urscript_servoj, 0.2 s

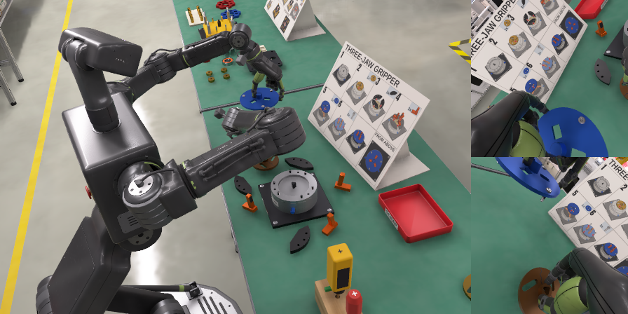R joints 102 7 -116 105 -125 63 -82, 452 70 55, -1 0 -100, 97 26 -1, 8, tips 15 30 124, 16 61 125, 7 45 62, -10 43 56, -22 42 50. L joints 76 44 -59 85 77 -82 0, 563 232 151, -14 9 -99, -80 57 16, 48, tips 15 -4 125, 15 -90 126, 6 -45 63, -10 -43 56, -22 -42 51. Torso joints 363. Base. Camera -41 -980 1003, 27 73 -63, 89 -44 -12
servoj([1.7864, 0.1180, -2.0180, 1.8325, -2.1758, 1.0956, -1.4249]) # right
rq_move(234) # right
set_thumb([0.015, 0.030, 0.124]) # right
set_index([0.016, 0.061, 0.125]) # right
set_middle([0.007, 0.045, 0.062]) # right
set_ring([-0.010, 0.043, 0.056]) # right
set_little([-0.022, 0.042, 0.050]) # right
servoj([1.3191, 0.7763, -1.0343, 1.4866, 1.3453, -1.4247, 0.0078]) # left
rq_move(127) # left
set_thumb([0.015, -0.004, 0.125]) # left
set_index([0.015, -0.090, 0.126]) # left
set_middle([0.006, -0.045, 0.063]) # left
set_ring([-0.010, -0.043, 0.056]) # left
set_little([-0.022, -0.042, 0.051]) # left
set_torso([0.363])
set_base([0.000, 0.000, 0.0000])

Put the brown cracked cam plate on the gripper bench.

servoj([1.7288, 0.1091, -2.0535, 1.8176, -2.2551, 1.0826, -1.3844]) # right
rq_move(255) # right
set_thumb([0.017, 0.052, 0.116]) # right
set_index([0.019, 0.038, 0.116]) # right
set_little([-0.021, 0.042, 0.050]) # right
servoj([1.3213, 0.7760, -1.0343, 1.4878, 1.3460, -1.4281, 0.0095]) # left
rq_move(166) # left
set_thumb([0.015, -0.024, 0.124]) # left
set_index([0.016, -0.068, 0.125]) # left
set_ring([-0.011, -0.043, 0.056]) # left
set_little([-0.021, -0.041, 0.052]) # left
set_base([0.000, 0.000, -0.0001])
